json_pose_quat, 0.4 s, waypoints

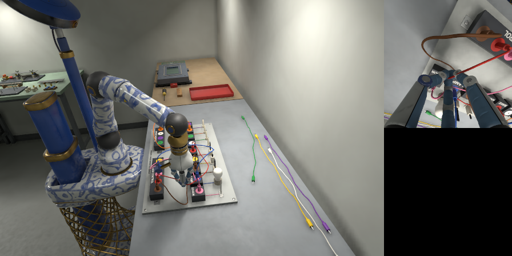R 393 -308 88, -1 0 -100, 0 100 0, 0, tips 0 -4 147, 4 5 148, -6 4 148. Base. Camera 412 -934 702, 4 85 -52, 99 -9 -7
{"arm": {"position": [0.393, -0.308, 0.088], "rotation": [0.004, 0.000, -1.000, 0.002], "gripper": 0.000, "thumb": [0.000, -0.004, 0.147], "index": [0.004, 0.005, 0.148], "middle": [-0.006, 0.004, 0.148]}, "base": [0.000, 0.000, 0.000]}

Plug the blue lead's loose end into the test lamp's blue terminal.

{"arm": {"position": [0.405, -0.313, 0.094], "rotation": [0.000, -0.002, -1.000, 0.003], "gripper": 0.067, "thumb": [0.000, 0.034, 0.114], "index": [-0.040, -0.023, 0.095], "middle": [0.038, -0.023, 0.094]}}
